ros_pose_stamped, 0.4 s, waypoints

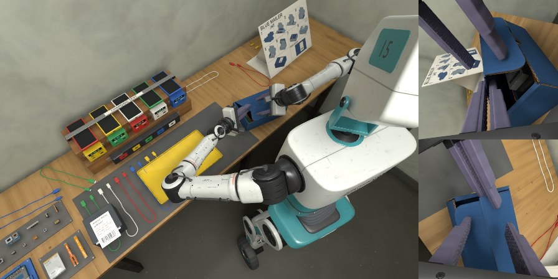R 456 -25 140, 54 13 -83, 80 -37 47, 59. L 488 16 120, 42 -87 -28, -51 3 -86, 5. Base. Camera -110 499 1049, 47 -22 -85, -43 -90 -1
right_pose: {position: {x: 0.4558, y: -0.0252, z: 0.1401}, orientation: {x: 0.783, y: 0.550, z: 0.271, w: 0.109}}
right_gripper: {position: 0.0594}
left_pose: {position: {x: 0.4883, y: 0.0163, z: 0.1197}, orientation: {x: 0.350, y: -0.718, z: 0.602, w: 0.004}}
left_gripper: {position: 0.0051}
base: {forward: 0.0000, left: 0.0000, turn_left: 0.000}

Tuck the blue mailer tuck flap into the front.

right_pose: {position: {x: 0.4623, y: -0.0275, z: 0.1159}, orientation: {x: 0.783, y: 0.549, z: 0.269, w: 0.112}}
right_gripper: {position: 0.0593}
left_pose: {position: {x: 0.4767, y: 0.0127, z: 0.1011}, orientation: {x: 0.284, y: -0.712, z: 0.639, w: -0.061}}
left_gripper: {position: 0.0000}
base: {forward: -0.0001, left: 0.0000, turn_left: 0.000}
